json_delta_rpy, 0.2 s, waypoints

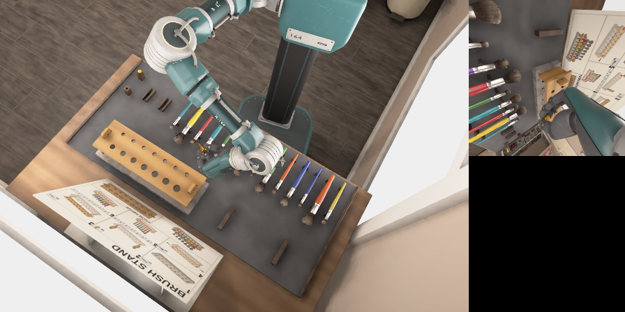R 479 -162 149, -54 -73 -42, 77 -22 -59, 3, tips 15 38 124, 24 53 124, 6 59 125, -10 43 56, -22 41 51. Base. Camera 849 -14 1083, -37 -7 -92, -31 95 6

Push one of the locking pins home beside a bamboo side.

{"arm": {"position": {"x": 9.0, "y": 27.1, "z": 1.6}, "rotation": {"roll": -1.1, "pitch": 6.1, "yaw": 6.5}, "grip": 0.00, "thumb": {"thumb_x": -1.0, "thumb_y": 11.8, "thumb_z": -4.0}, "index": {"index_x": -0.4, "index_y": -0.3, "index_z": -0.5}, "middle": {"middle_x": -0.3, "middle_y": -10.0, "middle_z": -4.9}, "ring": {"ring_x": -0.9, "ring_y": -0.3, "ring_z": 0.3}, "little": {"little_x": 0.4, "little_y": 0.0, "little_z": 0.0}}}
